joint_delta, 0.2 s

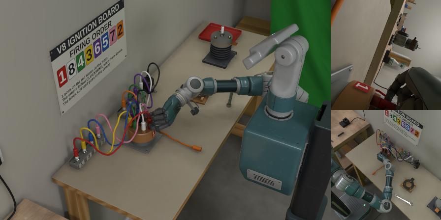R joints 28 56 -38 112 116 -38 -135, 521 -66 100, 79 51 -34, -54 84 2, 2, tips 14 35 105, 18 60 109, 7 45 63, -11 43 56, -22 42 51. Torso joints 675. Base. Camera -128 1003 1209, 36 -68 -64, -88 -48 0

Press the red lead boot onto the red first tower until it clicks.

R500502502502501499499502t500499500i500501499m500500500r500500500l500500500 B500500500
